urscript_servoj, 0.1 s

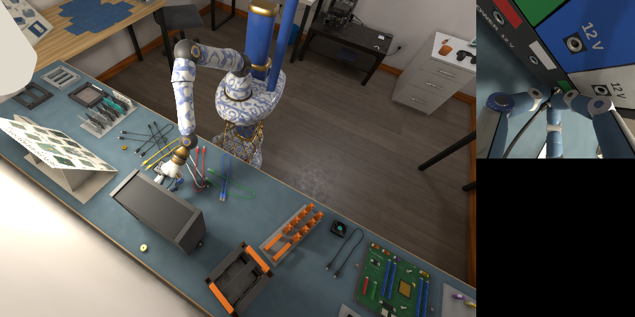R joints 26 54 38 98 53 -33 -6, 736 -26 73, 75 -15 -65, 15 -91 38, 5, tips 0 -15 146, 1 1 140, -14 5 146. Torso joints 515. Base. Camera 946 373 953, -49 -18 -85, -44 89 7
servoj([0.4463, 0.9398, 0.6553, 1.7027, 0.9301, -0.5727, -0.1041])
rq_move(246)
set_thumb([0.000, -0.015, 0.146])
set_index([0.001, 0.001, 0.140])
set_middle([-0.014, 0.005, 0.146])
set_torso([0.515])
set_base([0.000, 0.000, 0.0000])

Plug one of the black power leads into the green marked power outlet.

servoj([0.4674, 0.9450, 0.6723, 1.7319, 0.8559, -0.5934, -0.0520])
rq_move(239)
set_thumb([0.000, -0.017, 0.146])
set_index([0.004, 0.002, 0.140])
set_middle([-0.016, 0.005, 0.146])
set_base([0.000, 0.000, 0.0002])
